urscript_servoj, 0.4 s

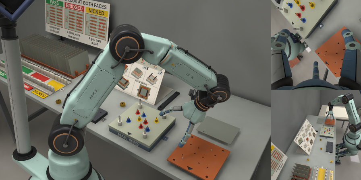R joints 49 23 97 23 82 21, 300 -251 133, -9 50 -86, 16 -85 -50, 142, tips 0 -83 146, 71 41 147, -71 41 147. Torso joints 179. Base. Camera -422 -606 853, 65 51 -56, 60 -80 -4
servoj([0.8473, 0.4043, 1.6848, 0.3957, 1.4240, 0.3584])
rq_move(0)
set_thumb([0.000, -0.083, 0.146])
set_index([0.071, 0.041, 0.147])
set_middle([-0.071, 0.041, 0.147])
set_torso([0.179])
set_base([0.000, 0.000, 0.0000])

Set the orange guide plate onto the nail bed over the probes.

servoj([1.0390, 0.5356, 1.6287, 0.5748, 1.5204, 0.4498])
